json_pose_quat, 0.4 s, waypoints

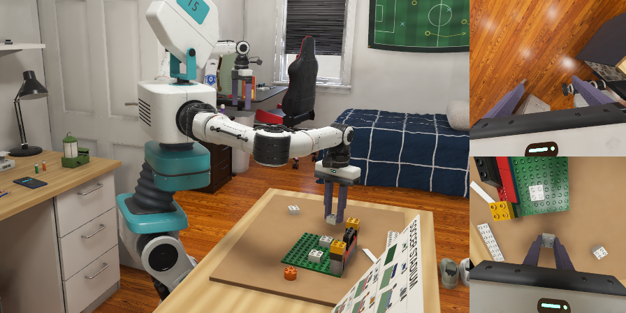R 404 -441 60, 0 0 -100, -39 92 0, 30. L 478 402 267, 0 0 -100, 0 -100 0, 128. Base. Camera -394 -1460 610, 40 88 -28, 91 -41 1
{"right": {"position": [0.404, -0.441, 0.060], "rotation": [0.002, -0.199, 0.980, -0.002], "gripper": 0.030}, "left": {"position": [0.478, 0.402, 0.267], "rotation": [0.000, 1.000, 0.000, 0.000], "gripper": 0.128}, "base": [0.000, 0.000, 0.000]}

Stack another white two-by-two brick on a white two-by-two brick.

{"right": {"position": [0.339, -0.503, 0.086], "rotation": [-0.001, -0.298, 0.955, 0.000], "gripper": 0.000}}
